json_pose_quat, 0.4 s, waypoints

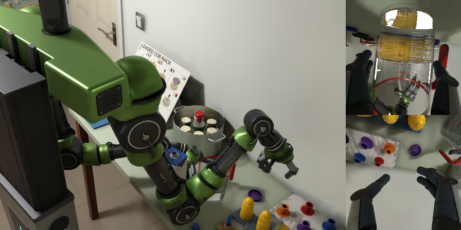R 524 -421 1065, 34 6 -94, -17 98 0, 58, tips 0 -38 146, 12 36 147, -12 37 146. L 443 -225 939, -4 -94 -34, 100 -4 0, 126, tips 0 75 145, 12 -74 147, -12 -74 146. Base. Camera -380 -765 1902, 61 55 -57, 69 -72 3
{"right": {"position": [0.524, -0.421, 1.065], "rotation": [0.174, -0.086, 0.981, 0.014], "gripper": 0.058, "thumb": [0.000, -0.038, 0.146], "index": [0.012, 0.036, 0.147], "middle": [-0.012, 0.037, 0.146]}, "left": {"position": [0.443, -0.225, 0.939], "rotation": [0.397, 0.592, 0.567, -0.414], "gripper": 0.126, "thumb": [0.000, 0.075, 0.145], "index": [0.012, -0.074, 0.147], "middle": [-0.012, -0.074, 0.146]}, "base": [0.000, 0.000, 0.000]}

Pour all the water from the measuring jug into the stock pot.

{"right": {"position": [0.523, -0.421, 1.066], "index": [0.012, 0.037, 0.147], "middle": [-0.012, 0.038, 0.147]}, "left": {"position": [0.443, -0.225, 0.940], "rotation": [0.396, 0.592, 0.567, -0.414], "gripper": 0.122, "thumb": [0.000, 0.068, 0.146], "index": [0.012, -0.068, 0.147]}}
